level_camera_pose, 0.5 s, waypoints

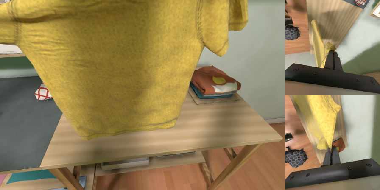R 133 -23 283, -6 85 53, -9 -53 84, 3. L -274 29 244, 43 74 52, -22 -47 86, 4. Base. Head -6 40. Camera 1278, 0 64 77, 100 0 0
R533494321494585553491447584003 L431507311543574552478453586004 B500500500 E500500

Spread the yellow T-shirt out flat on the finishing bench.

R533494321495585553492447584003 B499500491
